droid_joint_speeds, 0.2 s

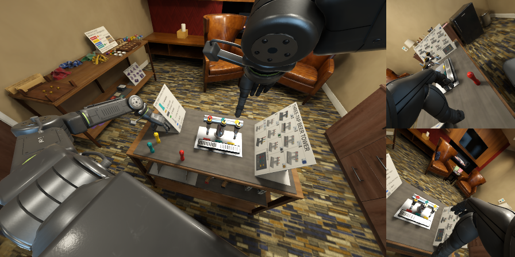R joints 149 9 -111 110 106 -67 94, 408 57 570, 0 0 -100, 100 0 0, 81, tips 13 -10 103, 18 89 104, 3 90 105, -11 90 102, -24 88 86. L joints 4 76 -21 91 112 -57 -72, 418 411 221, 0 -1 -100, -46 89 -1, 50, tips 13 -8 104, 20 -70 106, 5 -70 105, -9 -33 56, -18 -32 50. Torso joints 929. Base. Camera 120 41 774, 56 32 -77, 49 -87 0

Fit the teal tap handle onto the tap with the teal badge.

[0.00, 0.00, 0.00, -0.01, 0.00, 0.00, -0.01, 0.00, 0.000, 0.000, 0.000, 0.000, 0.000, 0.000, 0.000, 0.000, 0.000, 0.000, 0.000, 0.000, 0.000, 0.000, 0.000, -0.46, 0.09, 0.04, -0.62, 0.63, -0.13, -1.15, 0.38, 0.000, 0.000, 0.000, 0.000, 0.000, 0.000, 0.000, 0.000, 0.000, 0.000, 0.000, 0.000, 0.000, 0.000, 0.000, -0.002, 0.000, 0.000, 0.00]
